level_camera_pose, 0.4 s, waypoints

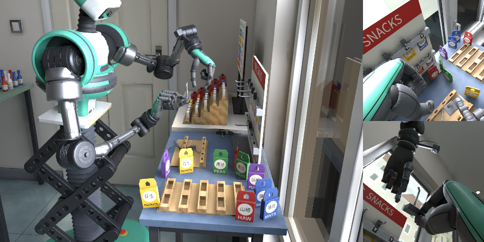R 12 342 1210, 94 -13 -32, -12 -99 6, 0, tips 16 37 125, 17 52 126, 6 45 62, -10 43 56, -22 42 51. L 72 294 1245, -18 95 -26, -88 -4 47, 17, tips 15 -24 124, 15 -70 125, 6 -43 74, -10 -40 66, -21 -39 60. Base. Camera 583, 0 33 94, 100 0 0
R503585552594487468488401506000t500500500i500500500m500500500r500500500l500500500 L518574561482595474412496547017t500500500i500500500m500500500r500500500l500500500 B500500500

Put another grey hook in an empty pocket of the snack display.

R512586552589503454492403478000t502514496i501493498r500499500
